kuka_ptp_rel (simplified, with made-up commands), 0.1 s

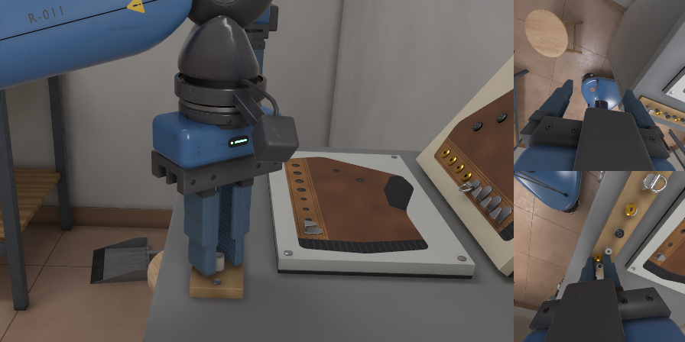R joints 10 1 105 0 -106 -123, 436 -275 9, 0 0 -100, 91 40 0, 18. L joints -9 21 86 0 -107 9, 553 144 49, 0 0 -100, 0 -100 0, 94. Torso joints 842. Base. Camera 350 -703 266, 25 89 -38, 97 -24 5

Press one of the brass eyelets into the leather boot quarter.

R: PTP_REL {A1 -0.01, A2 -0.03, A3 0.06, A4 0.00, A5 -0.01, A6 0.01}
R: GRIP(1.1)
L: PTP_REL {A1 0.01, A2 -0.03, A3 0.07, A4 0.00, A5 -0.02, A6 -0.01}
